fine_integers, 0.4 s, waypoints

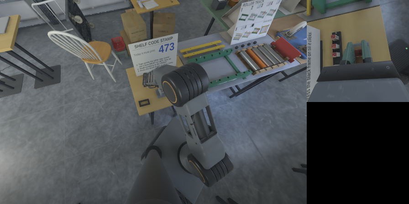R 361 351 914, 68 -45 -58, -55 -84 1, 21. Base. Camera -16 202 1525, 29 23 -93, 62 -78 0
36140,35136,91421,24744,-7303,12695,2102,0,0,0

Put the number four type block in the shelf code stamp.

36205,35056,91307,24745,-7305,12689,3802,1,0,-3
